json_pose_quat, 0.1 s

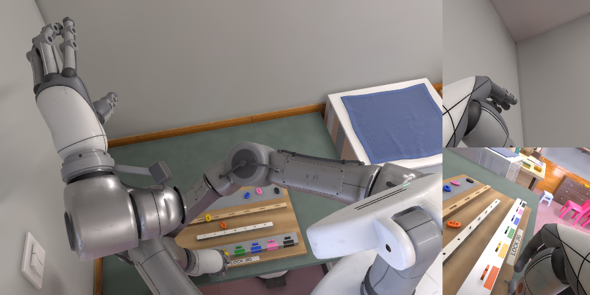R 494 26 34, 14 -10 -98, -57 -82 0, 4, tips 17 37 122, 19 66 123, 7 47 80, -11 43 71. L 504 149 852, 77 -62 -17, -35 -19 -92, 104, tips 9 10 133, 25 -112 135, 6 -113 135, -11 -113 131. Base. Camera -7 313 1235, 52 -39 -76, -66 -75 -8
{"right": {"position": [0.494, 0.026, 0.034], "rotation": [0.027, 0.950, -0.300, 0.082], "gripper": 0.004, "thumb": [0.017, 0.037, 0.122], "index": [0.019, 0.066, 0.123], "middle": [0.007, 0.047, 0.080], "ring": [-0.011, 0.043, 0.071]}, "left": {"position": [0.504, 0.149, 0.852], "rotation": [0.163, -0.452, 0.616, -0.624], "gripper": 0.104, "thumb": [0.009, 0.010, 0.133], "index": [0.025, -0.112, 0.135], "middle": [0.006, -0.113, 0.135], "ring": [-0.011, -0.113, 0.131]}, "base": [0.000, 0.000, 0.000]}

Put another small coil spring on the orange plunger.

{"right": {"position": [0.496, 0.026, 0.030], "rotation": [0.024, 0.949, -0.303, 0.082], "gripper": 0.001, "thumb": [0.018, 0.041, 0.121], "index": [0.020, 0.062, 0.122], "middle": [0.007, 0.047, 0.079], "ring": [-0.011, 0.043, 0.070]}, "left": {"rotation": [0.164, -0.452, 0.617, -0.624]}}
